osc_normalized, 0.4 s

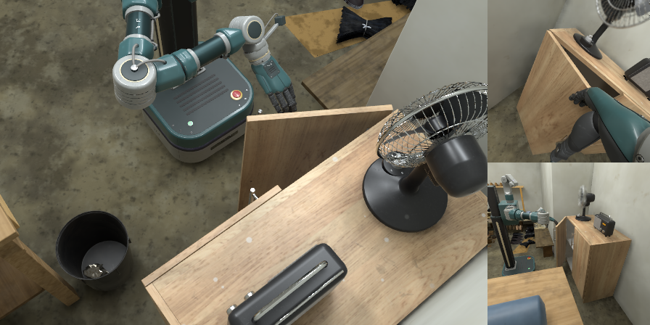R 457 -18 760, 7 5 -100, 99 8 7, 96, tips 15 -13 123, 21 106 124, 4 106 125, -13 107 122, -28 104 102. Camera 1000 -625 1973, -32 30 -90, 61 79 5

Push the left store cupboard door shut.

[0.337, -0.164, -0.019, -0.022, -0.079, -0.056, -1.00, 0.000, 0.000, 0.000, 0.000, 0.000, 0.000, 0.000, 0.000, 0.000, 0.000, 0.000, 0.000, 0.000, 0.000, 0.000]
